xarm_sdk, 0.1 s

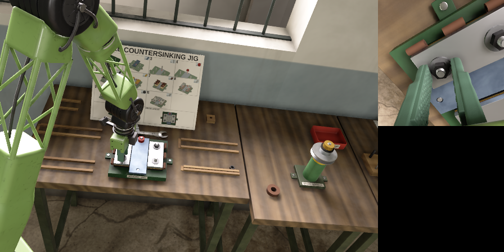R 565 96 44, 0 0 -100, 88 48 0, 25. Base. Camera 17 -529 1003, 60 42 -68, 67 -73 15
arm.set_servo_cartesian([565.2, 95.7, 44.0, 179.9, -0.1, 118.4])
arm.set_gripper_position(204)
base.move(0.0, 0.0, 0.0)

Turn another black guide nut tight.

arm.set_servo_cartesian([565.4, 95.7, 43.8, 179.9, -0.1, 138.9])
base.move(0.1, -0.1, 0.0)
